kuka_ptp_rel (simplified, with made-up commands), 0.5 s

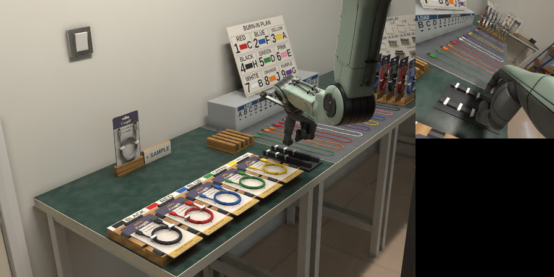R joints 45 1 86 -29 -65 71, 374 -394 46, 16 0 -99, -27 -96 -5, 10, tips 22 35 129, 24 77 131, 8 52 89, -13 48 79. Torso joints 840. Base. Camera -150 1061 679, 48 -80 -37, -87 -50 -4

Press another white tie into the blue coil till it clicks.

PTP_REL {A1 2.37, A2 2.29, A3 -6.25, A4 -0.94, A5 4.84, A6 0.13}
GRIP(10.5)
